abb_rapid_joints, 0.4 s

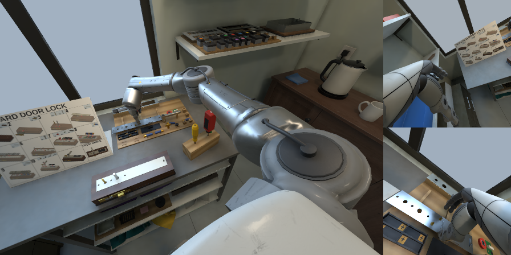R joints 74 37 -82 51 -123 49 -119, 824 -209 65, 2 -1 -100, 96 -26 2, 57, tips 13 14 134, 26 87 136, 7 87 135, -11 44 71. L joints -16 86 59 129 95 -95 32, 405 514 466, 0 0 -100, -100 0 0, 104, tips 9 10 133, 25 -112 135, 7 -113 135, -11 -113 131. Torso joints 720. Base. Head -39 46. Camera 118 -49 660, 54 -44 -72, -63 -78 0
T_ROB_R: MoveAbsJ [73.7,36.9,-82.1,51.5,-123.0,49.4,-119.1], vmax, fine, tool0;
T_ROB_R: g_MoveTo 56.7;
T_ROB_R: Set_thumb [12.6,14.4,134.3];
T_ROB_R: Set_index [25.9,87.3,135.5];
T_ROB_R: Set_middle [7.1,87.5,135.4];
T_ROB_R: Set_ring [-10.6,43.9,71.2];
T_ROB_L: MoveAbsJ [-15.8,85.8,59.0,128.7,95.0,-95.1,32.4], vmax, fine, tool0;
T_ROB_L: g_MoveTo 103.7;
T_ROB_L: Set_thumb [8.8,9.9,133.1];
T_ROB_L: Set_index [24.9,-112.5,134.8];
T_ROB_L: Set_middle [6.5,-112.6,135.3];
T_ROB_L: Set_ring [-11.4,-113.3,131.3];
Set_torso [720.2];
Set_base [0.0,0.0,0.0];
Set_head [-38.9,45.8];

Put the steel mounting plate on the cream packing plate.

T_ROB_R: MoveAbsJ [72.5,35.6,-82.2,49.4,-123.6,47.5,-119.0], vmax, fine, tool0;
T_ROB_R: Set_thumb [12.6,13.9,134.4];
T_ROB_R: Set_index [25.9,87.1,135.6];
T_ROB_R: Set_middle [7.1,87.3,135.3];
T_ROB_R: Set_ring [-10.6,44.0,70.8];
Set_base [0.0,-0.1,0.0];
